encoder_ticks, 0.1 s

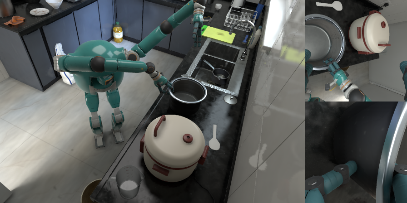R joints 152 -3 -95 56 107 -43 32, 427 404 966, 29 57 -77, 35 69 64, 2, tips 0 -7 144, 12 12 145, -12 12 145. L joints 59 133 0 52 -41 102 -51, 391 533 1319, 66 -29 -69, 46 -57 68, 126, tips 0 75 145, 12 -74 147, -12 -74 147. Torso joints 362. Camera 1301 -101 1893, -64 28 -72, 33 94 8
3777,2010,968,2690,3269,1555,2413,2,0,-7,144,12,12,145,-12,12,145,2725,3561,2047,2636,1584,3206,1470,126,0,75,145,12,-74,147,-12,-74,147,362

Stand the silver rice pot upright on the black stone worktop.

3788,2028,958,2724,3244,1593,2452,0,0,18,129,12,-3,138,-12,-5,137,2730,3561,2045,2641,1582,3205,1473,126,0,75,145,12,-74,147,-12,-74,147,362
